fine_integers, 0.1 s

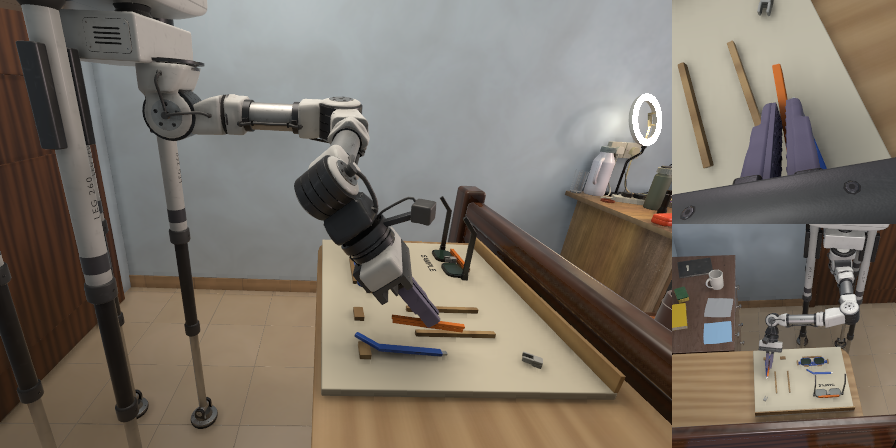R 774 -329 73, 68 -3 -73, -4 -100 0, 6. Base. Camera 677 -741 348, -9 93 -35, 99 11 6
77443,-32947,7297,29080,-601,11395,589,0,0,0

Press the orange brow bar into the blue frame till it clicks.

76101,-28608,8144,27966,-4287,10910,0,20,-4,-2
